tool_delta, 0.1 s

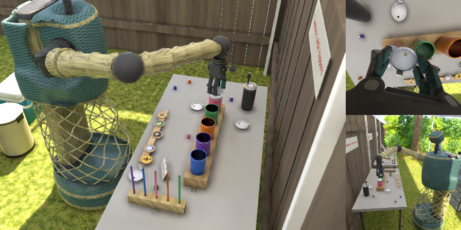R 210 927 1354, 1 100 0, -61 1 -79, 65. Base. Camera 1147, 0 63 78, 100 1 0

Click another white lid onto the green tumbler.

R522541504499500470492
